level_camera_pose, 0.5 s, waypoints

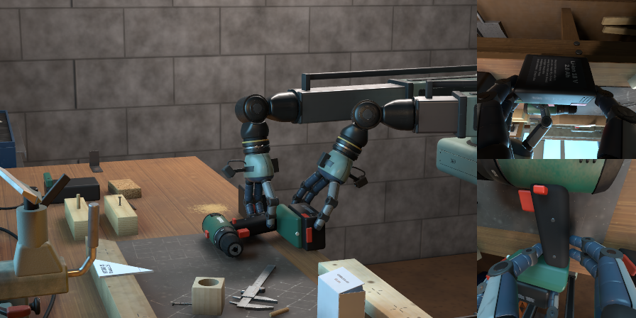R 58 499 1668, 11 97 -19, -40 22 89, 37, tips 0 -28 145, 12 27 147, -12 26 146. L 152 476 1637, -49 86 -14, 28 0 -96, 108, tips 0 62 146, 12 -63 147, -12 -63 147. Camera 542, 0 21 98, 100 0 0
R514625667511597481460522589037t500500500i500500500m500500500 L538619659451586486528500404108t500500500i500500500m500500500

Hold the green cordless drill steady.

R514625667512597480460523589085t500475500i500524500m500525500 L538619660451586485529500404126t500513500i500488500m500489500
